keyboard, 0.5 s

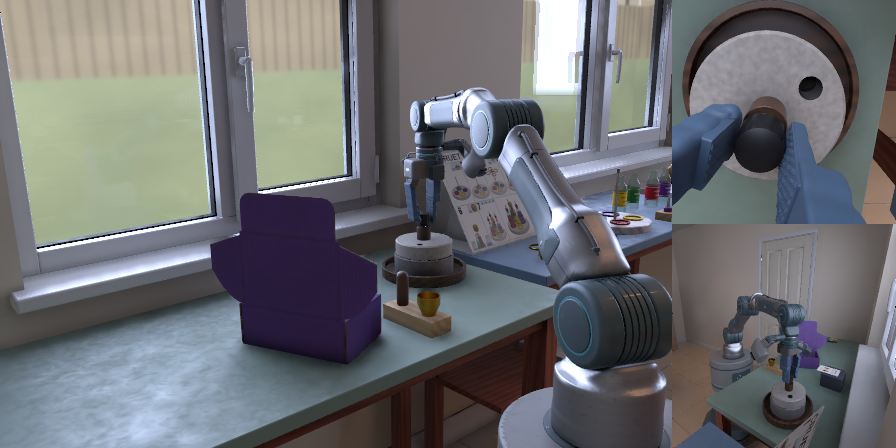R 219 367 1522, 0 100 1, 92 -1 39, 30. Base. Camera 516, -1 24 97, 100 3 0

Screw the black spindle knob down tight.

> w2 q5 z15
